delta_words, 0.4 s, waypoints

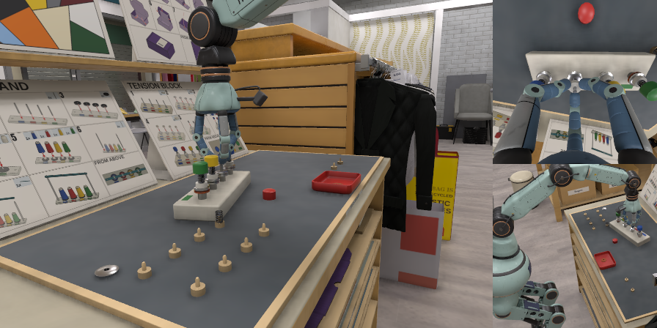R -60 127 683, 0 100 0, -67 0 -74, 16, tips 0 -16 147, 14 8 147, -14 8 146. Base. Camera 221, -1 21 98, 100 4 0

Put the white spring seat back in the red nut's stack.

R down 19 tipaway 0 close 2t500500500i500500500m500500499 B499500500
